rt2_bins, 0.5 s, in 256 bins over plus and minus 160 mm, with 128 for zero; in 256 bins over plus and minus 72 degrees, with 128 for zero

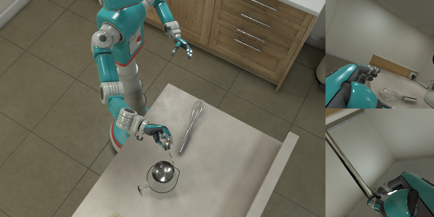R 497 -413 1339, 84 -55 0, 54 83 9, 0, tips 10 24 82, 15 33 83, 4 32 83, -6 27 38, -14 27 34. L 260 86 1076, 31 -94 -12, -95 -29 -13, 63, tips 10 8 81, 14 -69 82, 3 -70 83, -8 -70 80, -19 -69 68. Camera 718 -771 2390, -26 39 -88, 85 53 -1

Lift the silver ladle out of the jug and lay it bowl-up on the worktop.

0 76 134 125 126 130 124 255 128 128 128 128 128 128 128 128 128 128 128 128 128 128 128 128 128 128 128 128 128 0 128 128 128 128 128 128 128 128 128 128 128 128 128 128 128
